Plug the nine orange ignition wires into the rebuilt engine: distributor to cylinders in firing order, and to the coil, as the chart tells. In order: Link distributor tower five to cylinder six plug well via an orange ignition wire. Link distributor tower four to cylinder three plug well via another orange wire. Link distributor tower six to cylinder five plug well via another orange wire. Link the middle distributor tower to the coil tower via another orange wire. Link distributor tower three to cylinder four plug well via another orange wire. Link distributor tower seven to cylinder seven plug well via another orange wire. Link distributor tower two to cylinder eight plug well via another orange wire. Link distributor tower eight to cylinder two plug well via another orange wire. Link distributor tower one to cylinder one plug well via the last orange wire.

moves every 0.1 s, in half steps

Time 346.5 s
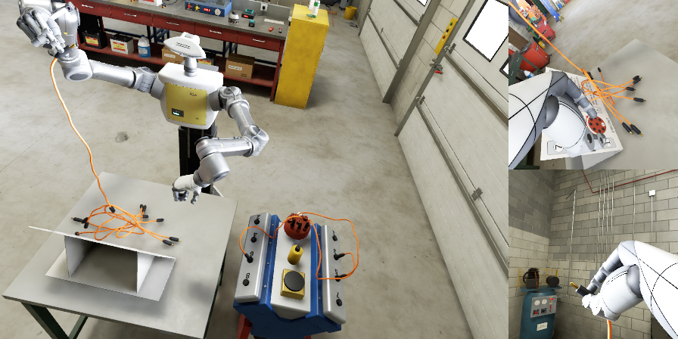C542 R386591441568550446494431428000t517540633i518560635m507549567r489546560e337650543 L464719441503600503599498488016t515472634i517427635m507453580r489457571e522691509

Rt502531485
Rt502531485
Rt502531485
Rt502531485
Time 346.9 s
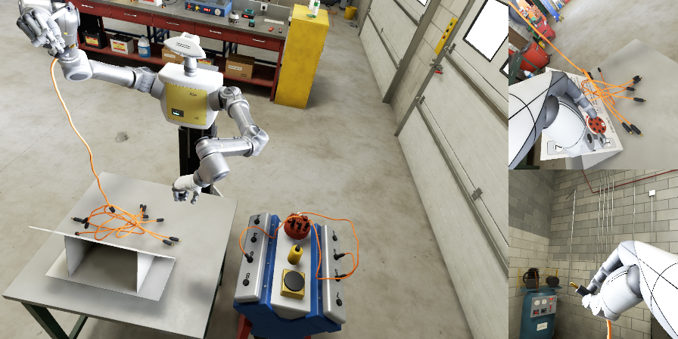C542 R386591441568550446494431428000t517540633i518560635m507549567r489546560e337650543 L464719441503600503599498488016t515472634i517427635m507453580r489457571e522691509

Rt502531485
Rt502531485
Rt502531485
Rt502531485
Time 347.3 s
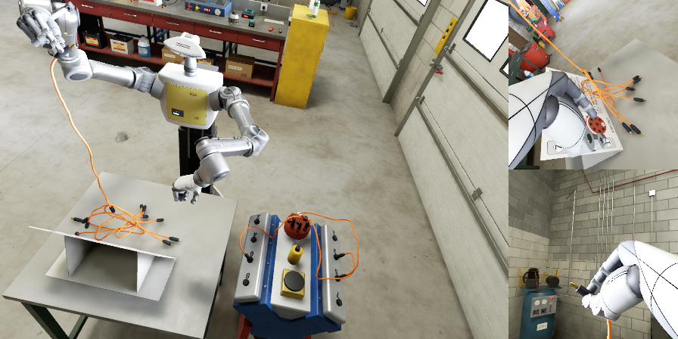C542 R386591441568550446494431428000t517540633i518560635m507549567r489546560e337650543 L464719441503600503599498488016t515472634i517427635m507453580r489457571e522691509

Rt502531485
Rt502531485 Lt500502500i500498500
Rt502531485 L497500505500496500500t499505500i499495500
Rt502531485 L491502506501492502500
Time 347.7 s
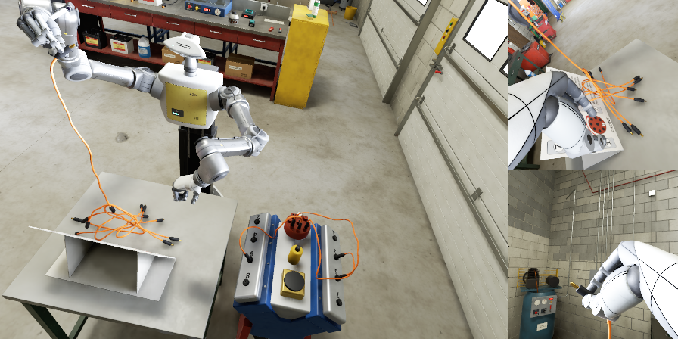C542 R386591441568550446494431428000t517540633i518560635m507549567r489546560e337650543 L463719441502600503599498490021t514475634i516424635m507453580r489457571e523691509

Rt502531485 L481506507503484503500i500497500
Rt501531485 L473508509505476505500
Rt501531485 L467512509505470505500
Rt501531485 L465514509506466507500
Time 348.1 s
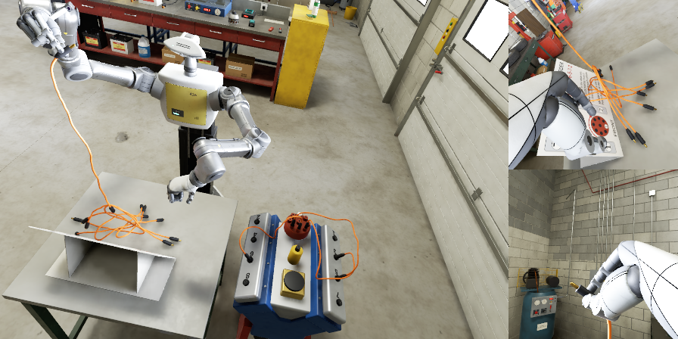C542 R386591441568550446494431428000t517540633i518560635m507549567r489546560e337650543 L457722441499600507600501507023t514477634i517422635m507453580r489457571e525694510

Rt501531485 L463514510506466507500
Rt501531485 L463514510506466507500
Rt501531485 L463512510506466507500
Rt501531485i506469483 L465514509506466507500
